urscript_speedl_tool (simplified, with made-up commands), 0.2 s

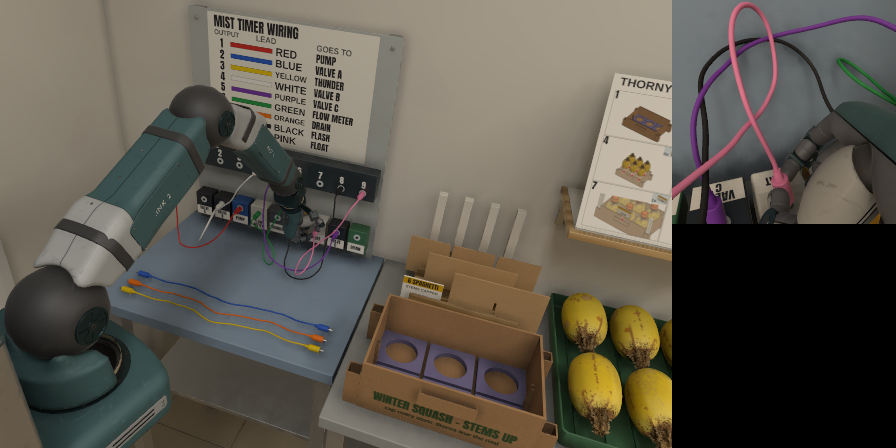R 10 699 1093, 70 50 51, -60 80 5, 3, tips 17 34 107, 18 57 109, 7 45 62. Camera 779, 4 52 85, 100 -9 0

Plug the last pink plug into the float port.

speedl(in_tool([-0.011, 0.004, -0.002, -0.02, -0.03, -0.03]), a=5)
rq_move(255)
set_thumb([0.005, 0.017, -0.014])
set_index([0.007, -0.017, -0.014])
set_middle([0.000, 0.000, 0.000])
